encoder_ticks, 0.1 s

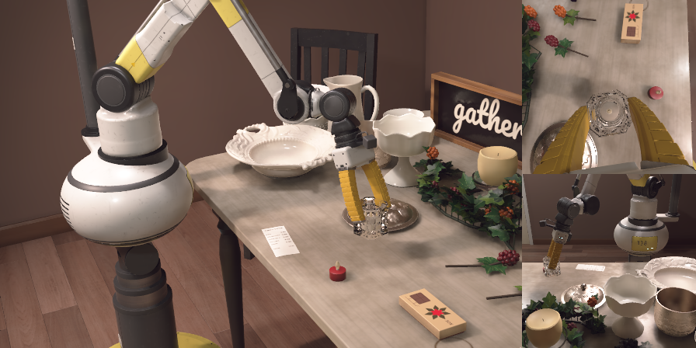R joints 43 45 149 -11 71 -149, 456 -464 101, 11 -36 -93, -95 -30 0, 66. Torso joints 134. Camera -337 -1812 867, 34 86 -39, 92 -39 -7
2539,2556,3738,1921,2856,355,66,134

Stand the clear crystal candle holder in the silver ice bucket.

2487,2507,3748,1923,2855,348,54,134
